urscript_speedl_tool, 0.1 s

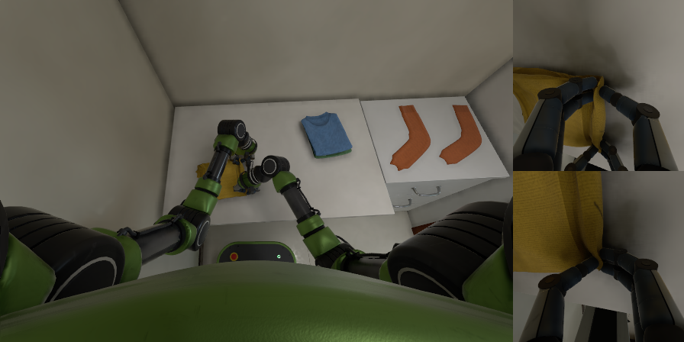R -45 859 291, -18 98 1, 97 17 18, 0, tips 0 -8 141, 12 10 144, -12 9 144. L -71 857 428, -25 97 -2, 96 25 9, 2, tips 0 9 141, 12 -10 144, -12 -11 144. Base. Camera 1657, 0 91 40, 100 0 0

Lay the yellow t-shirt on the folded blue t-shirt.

speedl(in_tool([-0.004, -0.006, 0.005, 0.06, -0.03, 0.01]), a=5) # right
rq_move(255) # right
set_thumb([0.000, 0.000, 0.000]) # right
set_index([0.000, -0.010, -0.010]) # right
set_middle([0.000, -0.011, -0.005]) # right
speedl(in_tool([-0.004, -0.007, 0.007, 0.03, 0.02, 0.04]), a=5) # left
rq_move(255) # left
set_thumb([0.000, -0.028, -0.019]) # left
set_index([0.000, 0.020, -0.013]) # left
set_middle([0.000, 0.022, -0.012]) # left
set_base([0.000, 0.000, 0.00])
